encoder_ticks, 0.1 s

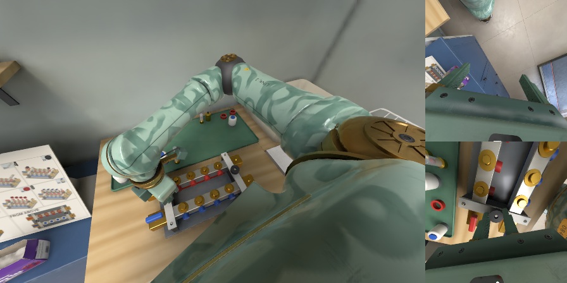R joints 92 22 -99 124 114 -102 34, 313 -49 992, 0 -2 -100, -98 -20 1, 28. L joints 88 120 -68 137 -118 121 -172, 204 463 1123, 1 1 -100, -50 87 0, 110. Torso joints 378. Base. Head -42 50. Camera 109 -51 1411, 48 -43 -77, -67 -74 0
3093,2295,925,3464,3345,888,2432,28,3047,3408,1270,3604,705,3419,87,110,378,0,0,2048,1571,2616

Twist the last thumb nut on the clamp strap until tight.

3133,2290,885,3463,3334,945,2744,23,3046,3406,1269,3604,704,3419,89,110,379,0,0,2048,1571,2616
